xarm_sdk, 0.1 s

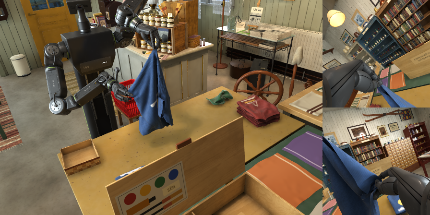R 536 42 338, 66 66 -34, 75 -62 24, 0, tips 18 60 93, 17 72 108, 4 28 100, -11 57 103, -23 58 91. L 623 144 567, 35 18 -92, -82 -42 -39, 0, tips 10 -40 103, 18 -38 104, 3 -43 106, -11 -38 102, -23 -40 92. Base. Camera 1544 -347 888, -75 41 -52, 51 85 -8
right.set_servo_cartesian([536.1, 41.6, 337.7, 144.7, -65.0, 83.0])
right.set_gripper_position(0)
right.move_thumb(18.1, 60.1, 93.3)
right.move_index(17.3, 72.1, 107.8)
right.move_middle(4.5, 28.0, 99.6)
right.move_ring(-10.9, 56.6, 102.5)
right.move_little(-23.1, 58.2, 91.5)
left.set_servo_cartesian([623.1, 143.7, 567.5, -157.0, 0.2, -62.5])
left.set_gripper_position(0)
left.move_thumb(10.1, -39.7, 102.9)
left.move_index(17.7, -37.6, 103.9)
left.move_middle(3.3, -42.7, 105.8)
left.move_ring(-10.5, -38.5, 102.4)
left.move_little(-23.0, -40.1, 92.1)
base.move(0.0, 0.0, 0.0)

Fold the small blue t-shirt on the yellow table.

right.set_servo_cartesian([536.2, 24.3, 343.7, 143.8, -59.9, 85.8])
right.move_thumb(18.1, 70.3, 84.7)
right.move_index(17.3, 60.3, 107.8)
right.move_middle(4.5, 27.3, 99.1)
right.move_ring(-10.4, 57.1, 102.5)
right.move_little(-23.1, 58.3, 91.5)
left.set_servo_cartesian([618.7, 144.9, 565.9, -157.0, 0.1, -66.4])
left.move_thumb(19.2, -73.7, 78.0)
left.move_index(15.1, -19.3, 92.3)
left.move_middle(4.4, -29.3, 98.1)
left.move_ring(-10.5, -39.1, 102.2)
